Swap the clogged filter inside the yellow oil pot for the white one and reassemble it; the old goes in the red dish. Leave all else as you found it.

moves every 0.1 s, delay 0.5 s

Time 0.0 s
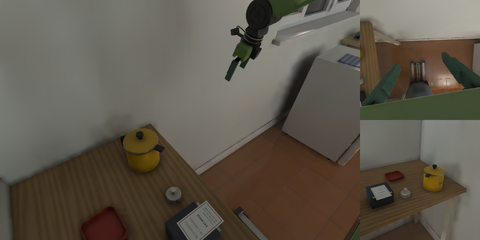C541 R555593432487595528567488573104e624474335

hold
B497500504
B490500515
B479500531
B469501545
B461502557
B455504566
B451506571
B450509573
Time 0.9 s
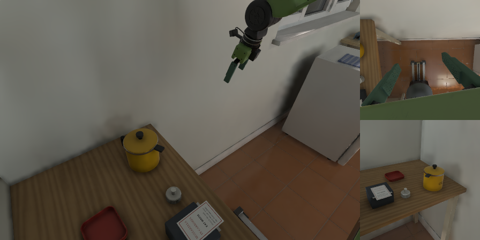C541 R552593426486595527565488575104e623474333

B453512571
B457513566
B464513557
B472512545
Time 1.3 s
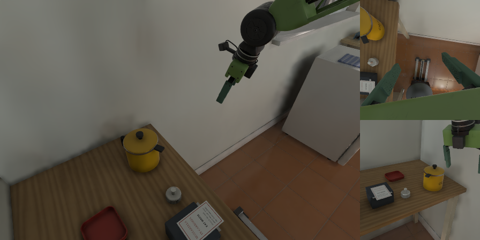C541 R537593389482595524551488585104e624474312

B481509532
B490505517
hold
hold
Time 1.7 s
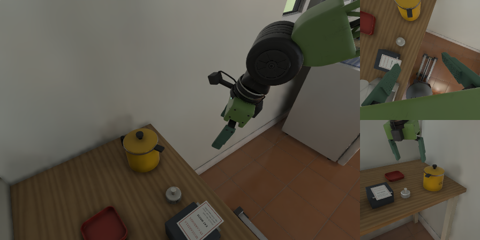C541 R526592341477595520532488594104e626474282

hold
hold
R499500501
R493503507497499502500
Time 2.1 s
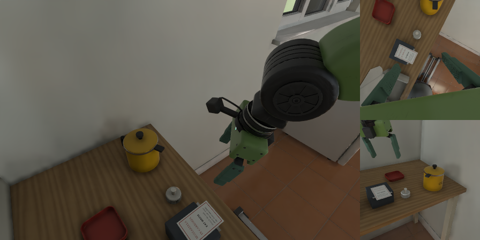C541 R523592320476595519524488596104e629474267

R486506514494498505500
R476509524492497508500
R469510530491496511500
R464512534492495514500
R464512535493496515500
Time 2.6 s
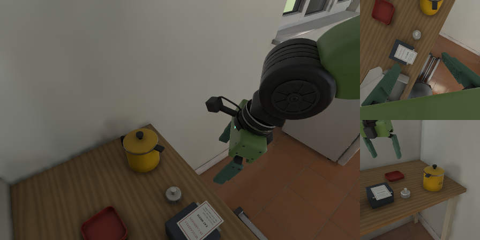C541 R522593321475595518524488596104e628474267

R464511536496497516500
R464511537498497516500
R465510537500498516500
R464509538502499516500
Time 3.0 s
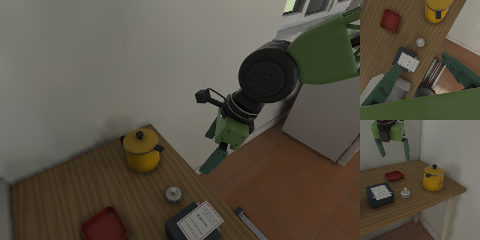C541 R513596330465593507521501598104e622478276

R465510539504500516500
R465510539506501515500
R467510538507502513500
R469508536507503511500
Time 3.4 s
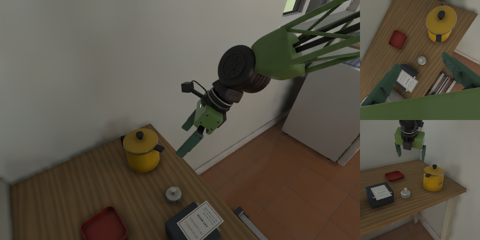C541 R498601345445584498514511598104e613486291

R476507529506503509500
R483504520505503507500
R489502512504502504500
R493501507503501502500
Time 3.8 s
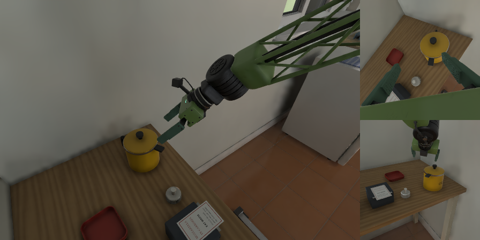C541 R483605362429570501511509599104e604495303

R496501503
hold
hold
R500500500
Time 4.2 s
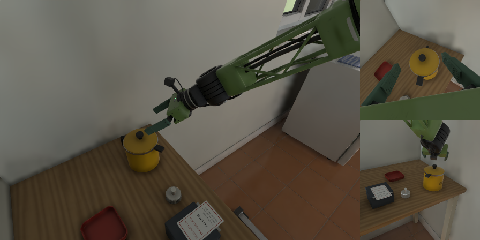C541 R473608374421560510514502599104e597503310

hold
hold
R493507500500500500487
R486515499500499501460
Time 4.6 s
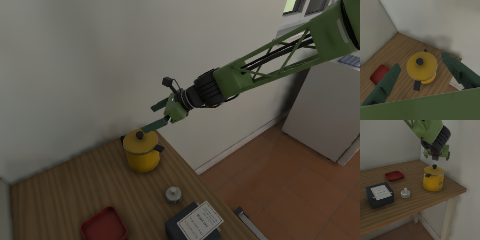C541 R471609376420558512515500599104e596504311

R476526498500498500462
R472530499500498500460
R473531499
R480528499500499501487
R487520499
R493517500
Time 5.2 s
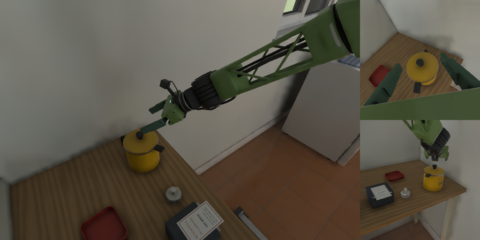C541 R468612376419558512514500599089e593507312

R497510500500500500500
R499506500
hold
R500501500
